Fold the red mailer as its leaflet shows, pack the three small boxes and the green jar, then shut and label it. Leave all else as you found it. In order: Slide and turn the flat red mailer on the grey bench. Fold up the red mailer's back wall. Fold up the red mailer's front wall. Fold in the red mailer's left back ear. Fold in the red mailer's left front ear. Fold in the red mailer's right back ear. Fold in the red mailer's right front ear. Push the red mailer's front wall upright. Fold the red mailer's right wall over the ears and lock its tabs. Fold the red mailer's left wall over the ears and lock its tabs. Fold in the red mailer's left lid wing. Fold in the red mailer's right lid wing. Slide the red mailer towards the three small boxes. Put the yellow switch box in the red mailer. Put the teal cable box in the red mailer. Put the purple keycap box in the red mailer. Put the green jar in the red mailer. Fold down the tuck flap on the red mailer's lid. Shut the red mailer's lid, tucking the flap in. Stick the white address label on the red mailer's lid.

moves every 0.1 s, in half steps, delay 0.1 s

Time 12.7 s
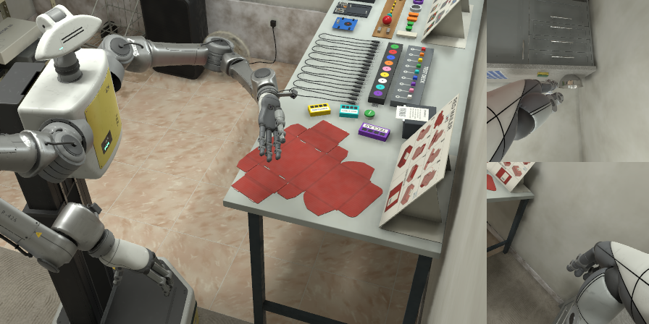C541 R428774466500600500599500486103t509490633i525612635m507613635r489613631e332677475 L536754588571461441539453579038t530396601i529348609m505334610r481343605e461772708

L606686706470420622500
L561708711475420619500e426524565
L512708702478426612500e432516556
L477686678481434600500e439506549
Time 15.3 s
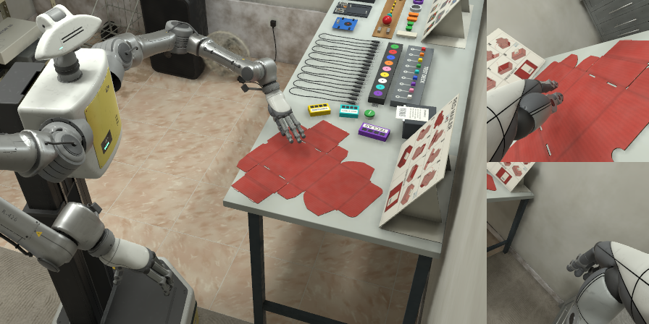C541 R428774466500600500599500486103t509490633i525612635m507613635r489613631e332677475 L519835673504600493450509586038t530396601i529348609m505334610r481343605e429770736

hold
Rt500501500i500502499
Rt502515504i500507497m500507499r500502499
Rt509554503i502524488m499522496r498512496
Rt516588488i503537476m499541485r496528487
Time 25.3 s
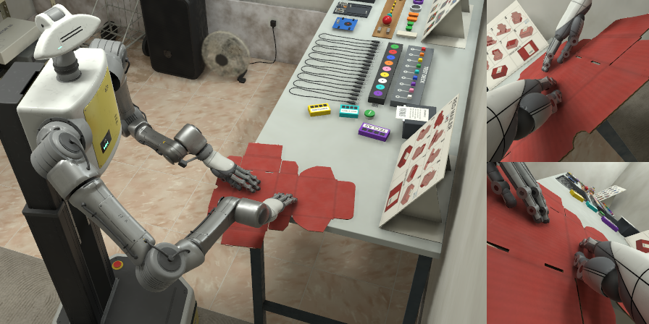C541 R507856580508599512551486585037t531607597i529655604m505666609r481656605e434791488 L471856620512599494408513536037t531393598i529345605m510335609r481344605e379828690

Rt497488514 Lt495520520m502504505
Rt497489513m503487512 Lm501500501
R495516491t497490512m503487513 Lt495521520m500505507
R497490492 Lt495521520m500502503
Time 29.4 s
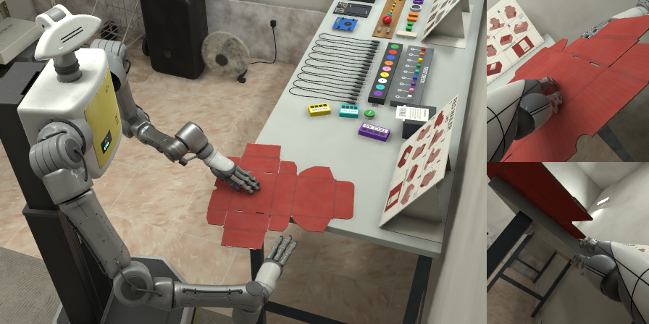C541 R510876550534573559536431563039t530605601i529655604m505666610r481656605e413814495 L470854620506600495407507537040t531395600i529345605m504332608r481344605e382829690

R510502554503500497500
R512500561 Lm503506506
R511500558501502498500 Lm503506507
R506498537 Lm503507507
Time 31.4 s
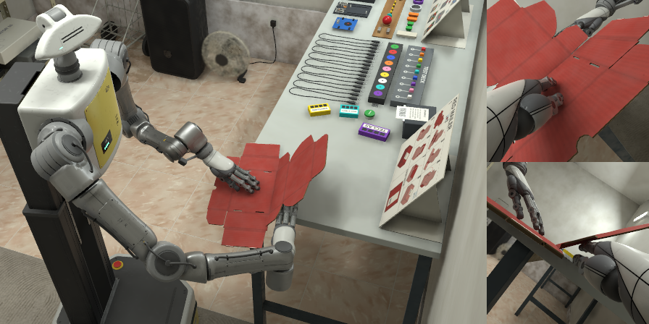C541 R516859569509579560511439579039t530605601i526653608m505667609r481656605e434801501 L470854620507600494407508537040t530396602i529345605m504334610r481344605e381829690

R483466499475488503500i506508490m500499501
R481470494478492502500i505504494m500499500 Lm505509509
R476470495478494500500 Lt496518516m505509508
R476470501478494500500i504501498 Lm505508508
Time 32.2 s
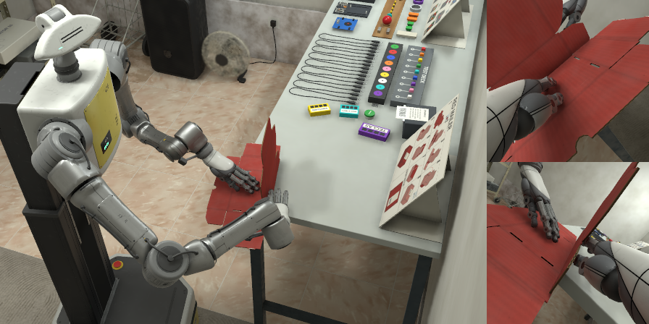C541 R509847574502596529507471595041t530605601i530659600m505665610r481656605e439786488 L470854620506600494407508537040t530396602i529345605m505335610r481344605e382829690

R473492528480502501500
R463500511482506501500
R460508503484512502500i501499501
R464508503487514501500i497497504 Lm504508508
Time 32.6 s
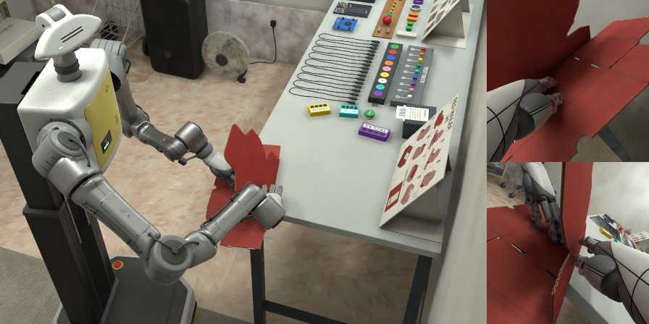C541 R503847577502599515514485598041t530605601i533658601m505665610r481656605e439782486 L470854620506600494408508537040t530396602i529345605m505335610r481344605e382829690

R477506504492508499500
Ri497498503
hold
Lt495519517
R499504502500496500500t500499501
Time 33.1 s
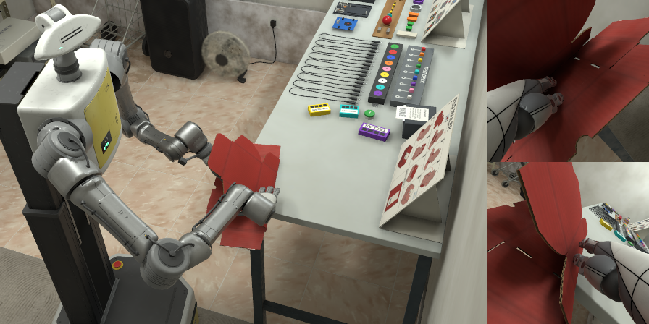C541 R501847577503599512518487597039t531605600i529655605m505665610r481656605e438782484 L470854620506600494407508537040t530396602i529345605m505335611r481344605e382829690

R517498501504488500500 Lt495518516m504507507
R536492497510484497500 Lt496517515
R548494487514490497500t500498502
R550500473514498497500 Lt496517515
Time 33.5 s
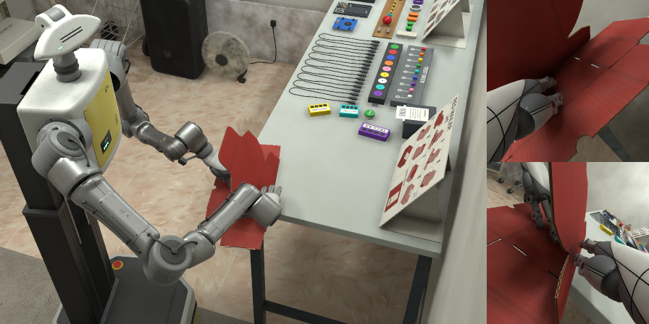C541 R507846576502598520510480597039t531605600i529655605m505665610r481656605e441782488 L470854620506600494408508537040t530395601i529345605m505334610r481344605e382829690

R547502439510508497500e498500495 Lt496518516
R533498414503514499500i500501499e484488470 Lt496516514
R509494409498516499500t500501499i500499500e470486451 Lt496514513
R487494417497516501500i500500499e460488445 Lt497513513
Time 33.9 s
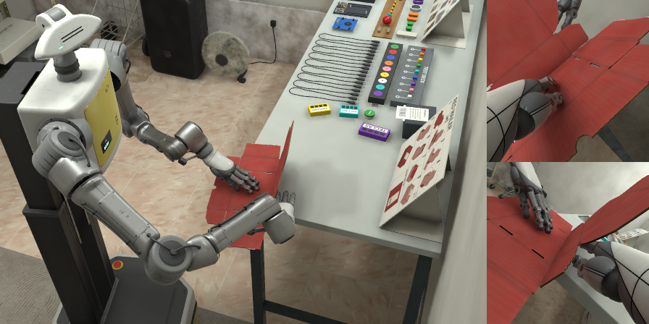C541 R515846562505597524517476596041t530604602i529656604m505665610r481656605e437781482 L470854620506600494408508537040t530395601i529345605m505334610r481344605e382829690

R477490424497514501500i500499500e458484444 Lt497511511
R476484427496512500500
R472480430495512502500 Lt496514514m504508509
R469476433495510502500 Lt497514513
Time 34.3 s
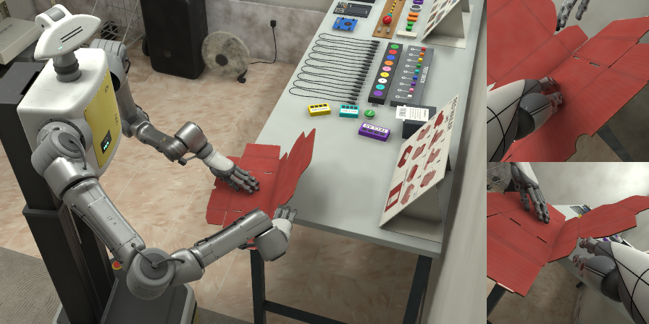C541 R509842543507598520528479594039t530605601i529655604m505665610r481656605e427776469 L469854620506600494407508537040t531395600i529345605m505333609r481344605e382829690

R462474439495508502500
R462474450495508502500
R476484473495504502500
Lt496514514m503508509
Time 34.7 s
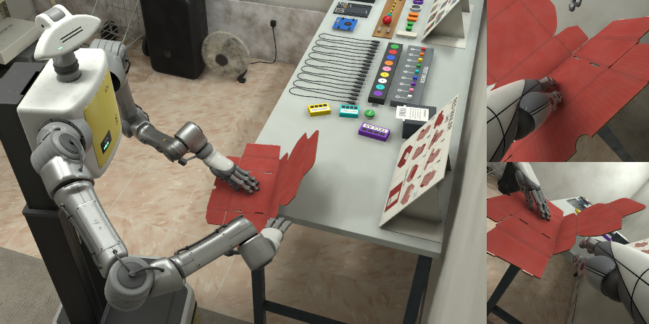C541 R502838533507598516533482593039t530605601i529655604m505665610r481656605e419770460 L470854620506600495407508537039t531395600i529345605m505334610r481344605e382829690

R501500503 Lt497512512
Lt497511511m503508508
Lm503509509
Lt497511510
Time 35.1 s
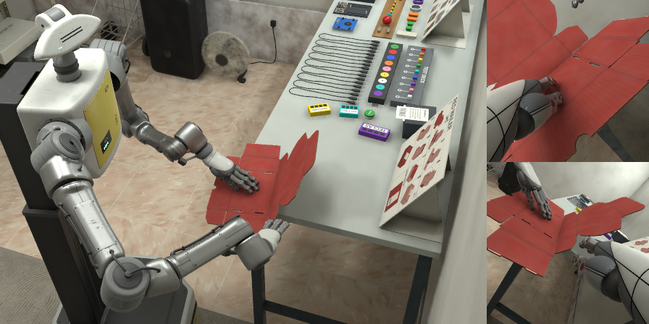C541 R502838532506599516533483593039t530605601i529655604m505665610r481656605e419770460 L469854620506600495407508537039t531395600i529345605m505334609r481344605e382829690

L495520511
L495520528508504512500t497510510
R499498502 L496520546506506511500t498508508m502510510
L495518559505506513500t497512512
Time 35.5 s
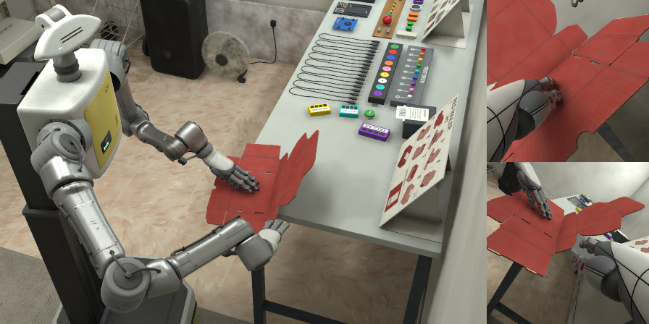C541 R502838532506599516533483593039t530605601i529655604m505665610r481656605e419770460 L469855622506600495408507539039t531393599i529345605m508332608r481343605e381827695

L496518563506504511500t497511511m499512512
L496518557504502510500m498512513
L497518540504502510500t497510510m497512513
L497518523m496513513r500500501
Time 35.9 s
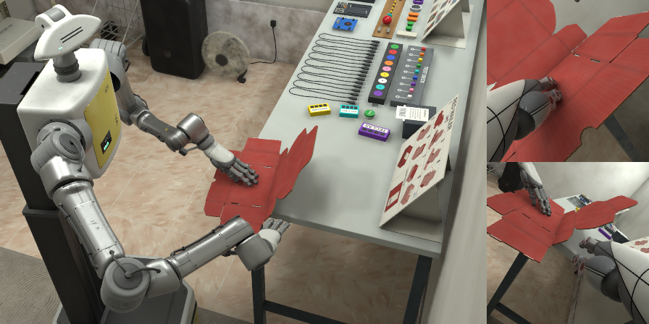C541 R502838532506599516533483593039t530605601i529655604m505665610r481656605e419770460 L469855633506600495410507544039t531393599i529345605m509332608r481343605e380822704

Lt499505504
L496518509506496511500t498508508m495514514r500501501
Lt498506506r500501500
Lt498507507i500499499m494515515r500501501
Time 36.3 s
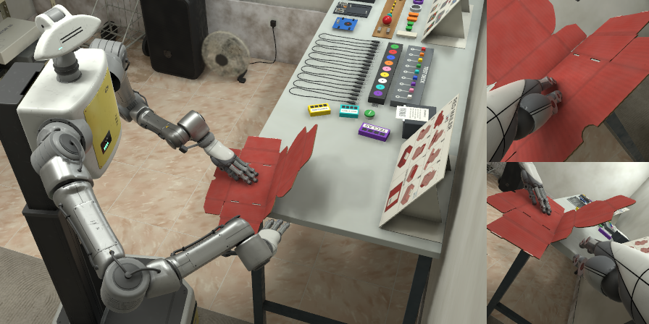C541 R502838532506599516533483593039t530605601i529655604m505665610r481656605e419770460 L469855634506600495411507545040t531394598i529345604m509332607r481343605e379821705

Rt499496504i500498503m500500501 Lt498507508m493515515r500501501
Rt494474522i499488513m500492508r501497504 Lt498506507i500501500m492516516
Rt487438535i498475522m501474519r503487512 Lr500502502
Rt481403530i497466525m502457523r506474520 Lm491517516
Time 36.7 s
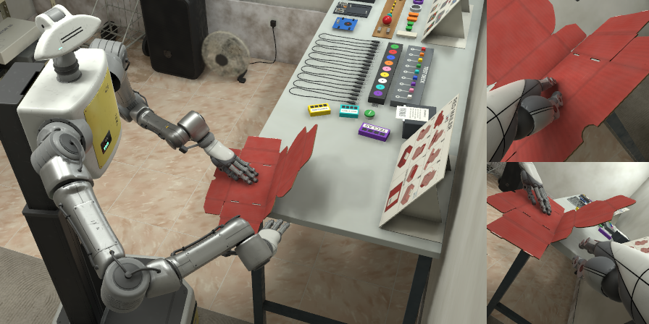C541 R502838532506599516533483593052t525582621i528643616m505656619r482653609e419770460 L470855634506600495411507545041t531395598i529345604m509332607r481343605e379821705

Rt485413514i498475516m502459516r506473518 Lt498505508m491517517
Ri498480510m501473507r505471514 Lm490517517
Rt496472495i499490504m500487502r502481508 Lm489518517
Rr501488504 Lt499505506m489518517
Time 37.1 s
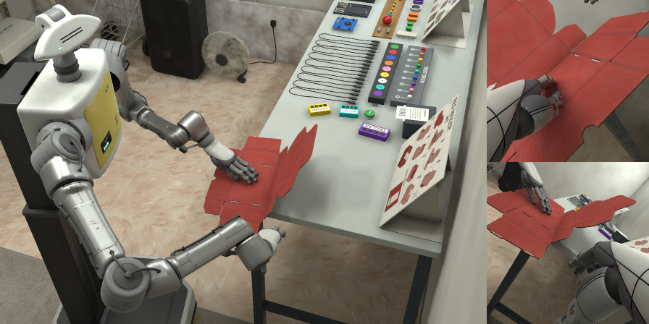C541 R502838532506599516533483593101t510496635i525613635m507614635r488618630e419770460 L469855634506600495411508545039t531394599i529345604m508333608r481344605e379821705

Rt499496499r500495501 Lt498506507m488519517
R488482523498500499500t501504500i500498500m500496500r500494500 L494508508m488519518
R471454555493498497500t501508501i500495500m500493500r500492500 L494494508m488520518
R461440575489496495500t502510501i500492500m500490500r500490500 L496482509t498506507m490519517
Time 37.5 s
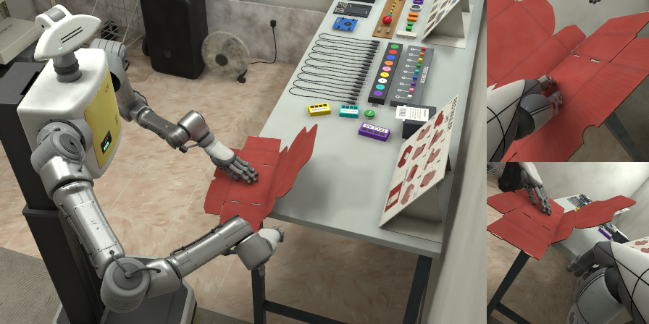C541 R500835535507599515533484593100t509493634i525608636m507611635r489611631e419768460 L469854634506600495411507545040t530397602i529345604m503335611r481344606e380821705

R461442579490496494500t501507500i500495499m500489500r500490500 L497474507t499502503r500499499
R464452578492496494500m500489500r500490500 L498464504t501497497m495515511
R468460578491496496500i500496499m500495500r500495500 L499454502t501495495m498509507
R471468577493496497500t500502498i500498499m500495500r500495500 L497452501t501495495m505496497
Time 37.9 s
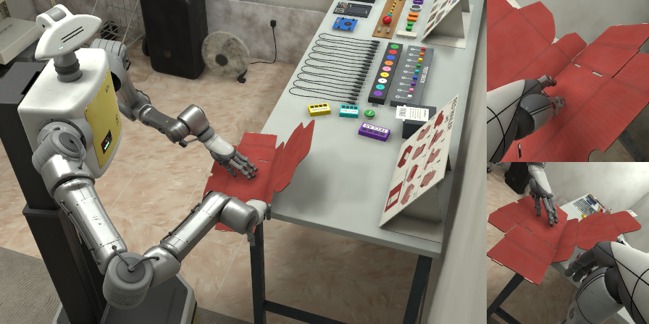C541 R493823552511599507530490595080t511502635i525600636m506597635r489598631e424766462 L469847635502600497410503543033t529399605i529345604m494353626r481344605e385821706

R474474578493496497500i500497500 L499458502m508487490
R479478578493496495500t501505500i500496500 L520474508499504502500m509485488
R482484575495498496500t500502500i500499500e543516543 L556494521498510499500m506489490
R489488575496498498500t500510500i500495500m500497499 L578506532495518496500m503492492
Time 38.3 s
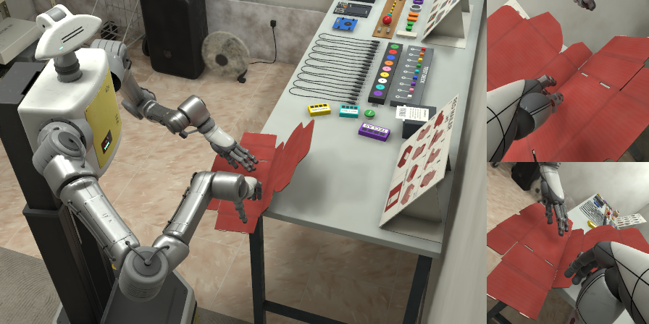C541 R487818571513599501527496596072t511506634i524595636m506594635r489595631e432770470 L475840637501600497412502547037t530395601i529345604m504339615r481344605e393818709

R495492576496498498500t500502500i501500500m500499500 L584510539493524495500
R500494574t500504500i500498500m500499500 L557510541492526493500
R504496571t500498500m500501500 L512508533492524493500
R507502568m500501500 L473508528492524493500
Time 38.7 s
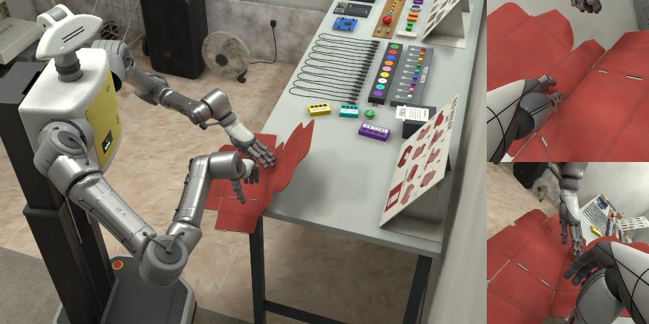C541 R488817585514599499526498596067t512510634i525594636m506593635r489595631e442774482 L487842644504600493421507560039t530395601i529345604m505334611r481344605e399809720

R509510568499498497500 L454510529492526493500
R512522570t500499500 L440512530494526493500
R516536571 L431514530494526493500
R518548572 L427514526494526493500
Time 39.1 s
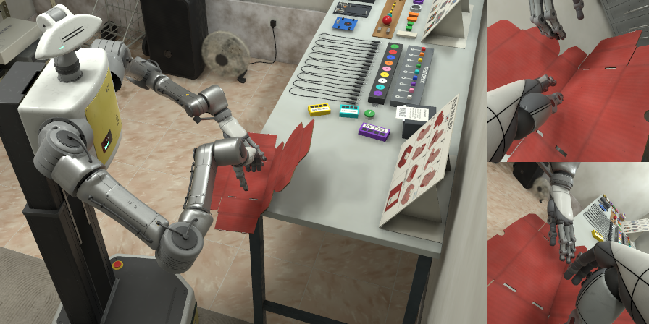C541 R491821601514599498526498597068t512509634i524593636m506594635r489595631e449779497 L476845650507599487435514574039t530395601i529345604m505334610r481344605e388797732

R516554571 L426510522493526495500
R509542551 L423510518493524495500e468430541
R502518520 L423512514495524496500e475434535
L420510506495524496500
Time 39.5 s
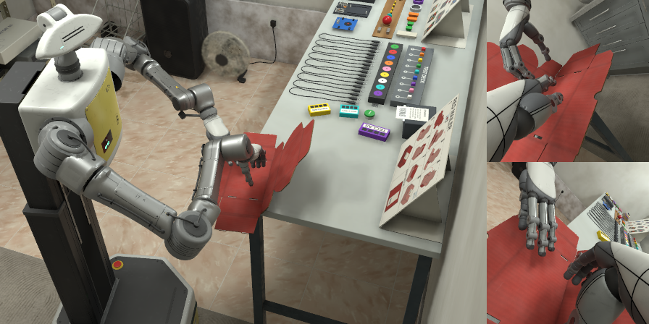C541 R494830614514599498526498597068t512509634i524593636m506594635r489595631e451785509 L458848655509598480453522586039t530395601i529345604m505334610r481344605e379782742

L418510501495522496500
R499498497 L412510499494522498500
L406510496494524498500
L430506497496518498500
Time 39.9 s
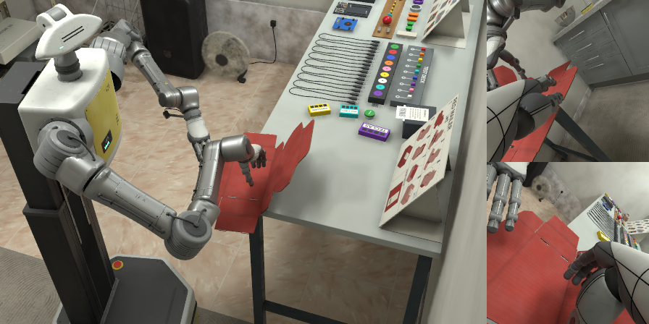C541 R494830614515599498526498597068t512509634i524593636m506594635r489595631e450785508 L439850655509596475470527591039t530395601i529345604m505334610r481344605e377767748

L468502498498506499500
hold
hold
hold
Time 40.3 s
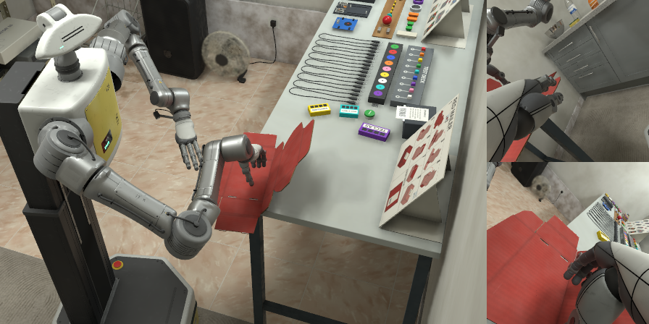C541 R494830614515599498526498597068t512509634i524593636m506594635r489595631e450785508 L435850655508596473472528592039t530395601i529345604m505334610r481344605e377764748

hold
hold
R497498497 L497498497
hold
R497498497
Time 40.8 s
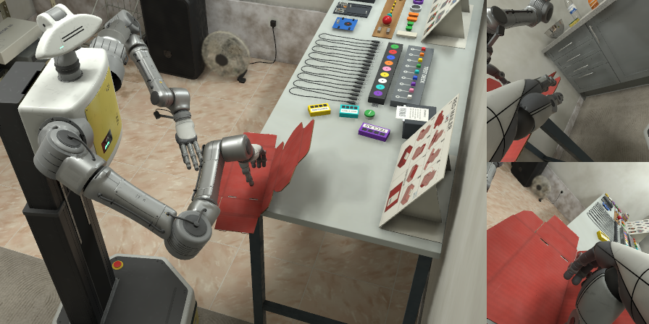C541 R494830614515599498526498597068t512509634i524593636m506594635r489595631e450785508 L435850655508596473472528592039t530395601i529345604m505334610r481344605e377765748

L499500497
hold
R497506501
R491540511500496500500
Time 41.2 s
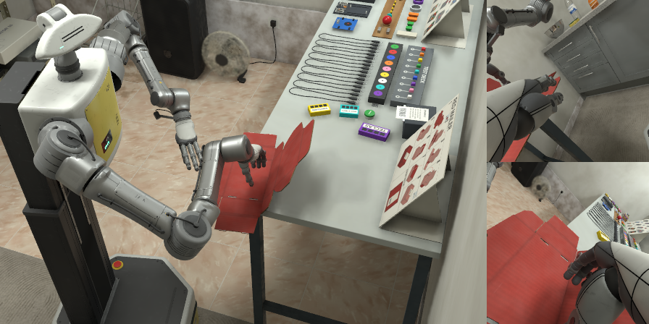C541 R494831614515599498526498597068t512509634i524593636m506594635r489595631e450785508 L435851654508596473472528592039t530395601i529345604m505334610r481344605e377765748

R487570521502492501500
R492564514
R495544502500498500500
R497528497
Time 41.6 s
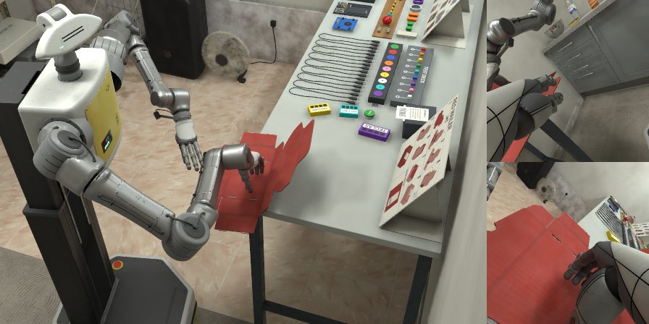C541 R492843617514599499522498597069t512509634i524593636m506594635r489595631e447791512 L435851655508596473472528592039t530395601i529345604m505334610r481344605e377765748

R499516497
R497514497
Ri501501500
hold
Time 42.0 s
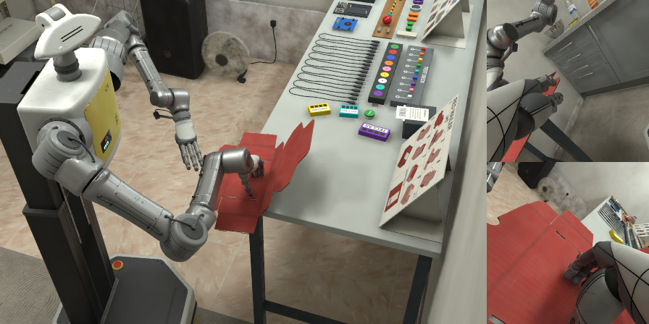C541 R492845617515599499522497598069t512508634i524593635m506594635r489595631e447792512 L435851654508596473472528592039t530395601i529345604m505334610r481344605e377765748

hold
Ri501502500 L498518495493500497500
L496538490486500497500e539504501
L495546491484498496500e550504499
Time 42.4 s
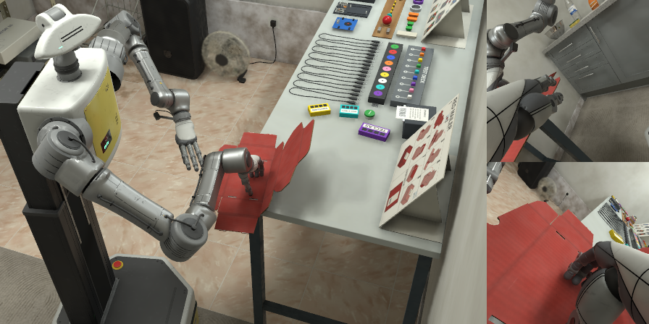C541 R492845617515599499522497598069t512508634i524593635m506594635r489595631e447792512 L435855653510594468473533590039t530395601i529345604m505334610r481344605e381766748

L496548494486498497500e526522494
Ri502502500 L497556490484498496500e459576473
L498564484477498493500e402622445
Ri502503501 L496556488479496494500
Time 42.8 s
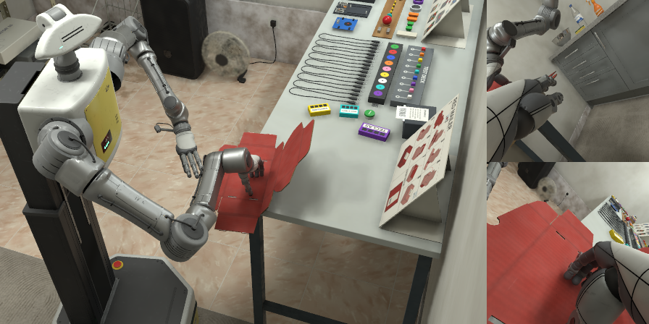C541 R492845617514599499522498598069t512508634i524593635m506594635r489595631e447792512 L435866651513590458472544586039t530395601i529345604m505334610r481344605e373781742

Rt500501501 L501540492484496496500
L512524492493498497500
L525510491
Ri502503500 L538502492
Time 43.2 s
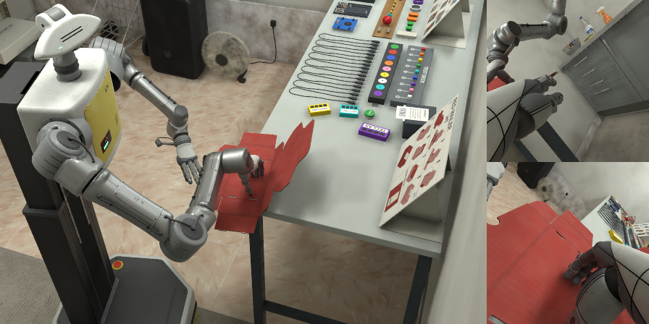C541 R492845617515599499522497598068t512509634i525593636m506594635r489595631e447792512 L437873649518585450472553580039t530395601i529345604m505334610r481344605e368793734

Ri501503500 L549498490
Rt500505500i500499500m500498500 L542498491
Rt500510500i500496500m500497500
Rt500512499i500495500m500496500 L503498499500500500500
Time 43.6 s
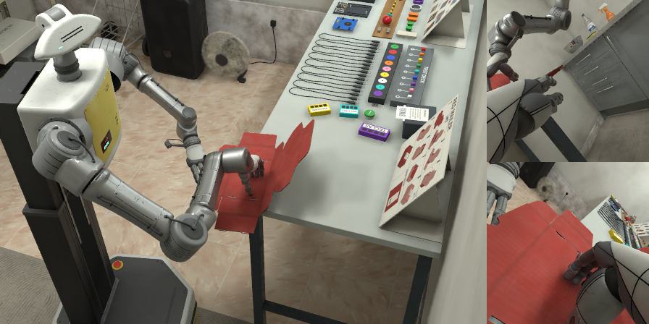C541 R492845617514599499522497598068t512508634i525593636m506593635r489595631e447792512 L446874647517585450472553580039t530395601i529345604m505334610r481344605e374795733

Rt500512499m500498500
Rt500509500i500496500
Rt500504500i500497500m500502500 L498488499
Rt500502500i500498500 L498470499e508476516
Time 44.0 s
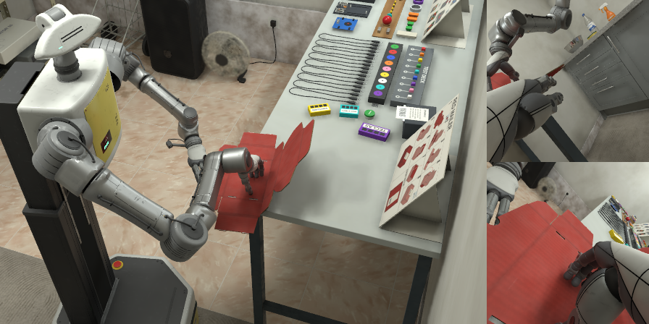C541 R492845617515599499522498598064t512511634i524592636m506590635r489595631e447792512 L446873647517585450472553580039t530395601i529345604m505334610r481344605e374794734

Rt500501500i500499500m500502500 L499452502506500502500e527450535
L501438503511500505500e552418552
Rt499500500i501500500m500501500 L504440502514502503500
L508452501512502503500
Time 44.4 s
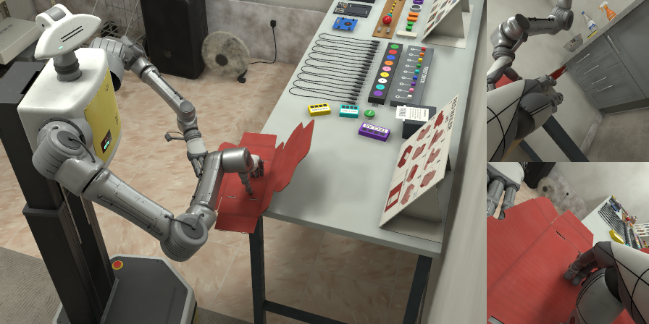C541 R492845618514599499522498598065t512511634i524592635m506592635r489595631e447792512 L446862649514589456471546584039t530395601i529345604m505334610r481346608e385778744

L511464500510500502500r500497496
Rt500499500 L511468500510500502500r499496495e552444515
Ri501501500 L512466498508500501500r498495494e500482506
R498514495 L518458492512500503500e458524496
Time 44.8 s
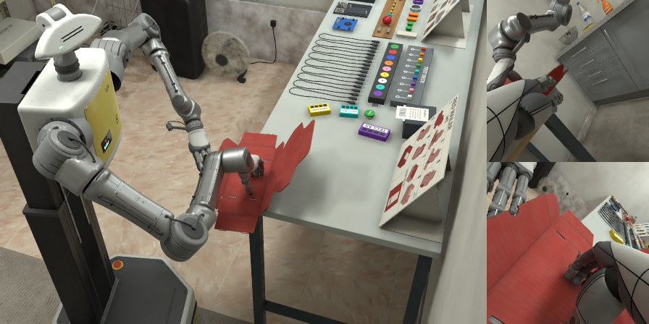C541 R492845618514599499522498598065t512511634i524592635m506593635r489595631e447792512 L448856650512592463471539587039t530395601i529345604m505334610r483348610e395767747

L533452492519500506500r497492491
Rm500501500 L550460494521498506500
L559474494520496504500r495491490
L550486494514498502500r494492490
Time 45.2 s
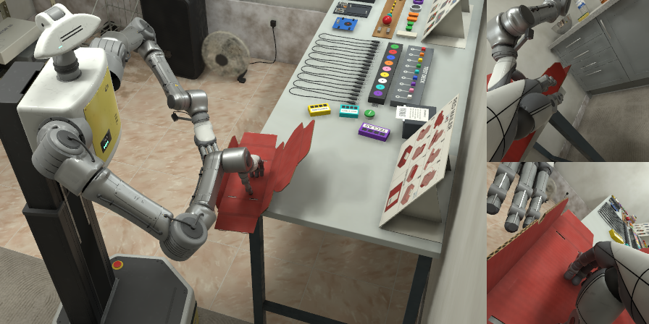C541 R492845618515599499522498598066t512511634i524593635m506593635r489595631e447792513 L456848650507597477469524592039t530395601i529345604m505334610r485345607e393774745

L536496495510498502500r493495493
L526506495506498502500r493498497
L519512497r493500499
L512510498r493500499
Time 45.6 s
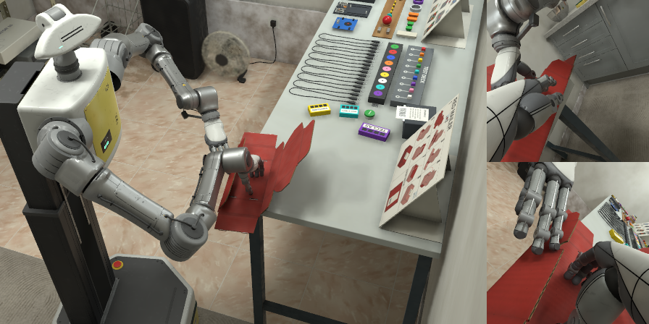C541 R492845617515599499522498598066t512511634i524593635m506593635r489595631e447792513 L463848649506598483469518593039t530395601i529345604m505334610r482339601e398777743

Lr493500499
Lr493500499
L500502500501498503500r494501500
hold
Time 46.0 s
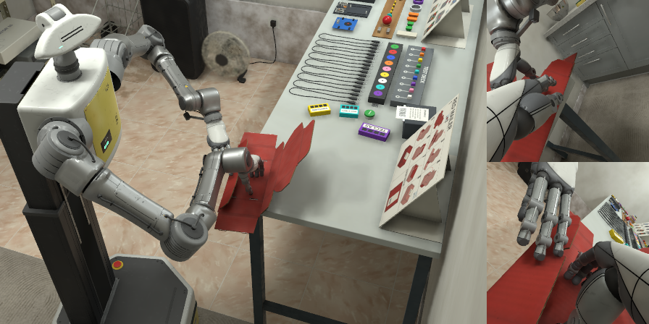C541 R492845617515599499522498598066t512511634i524593635m506593635r489595631e447792513 L464849649506598483469518593039t530395601i529345604m505334610r480339600e399778742

Lr496503503
Lr496503504
Lr496504505e488520493
Lr497504505e474540485
